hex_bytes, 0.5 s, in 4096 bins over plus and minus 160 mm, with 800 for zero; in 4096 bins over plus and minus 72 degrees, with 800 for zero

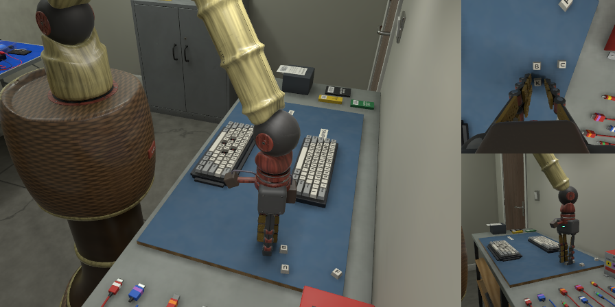R 81 617 553, 0 100 0, -9 0 -100, 28. Base. Camera 657, 0 57 82, 100 0 0

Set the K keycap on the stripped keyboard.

7FC80681D8047FC800EC8800800800
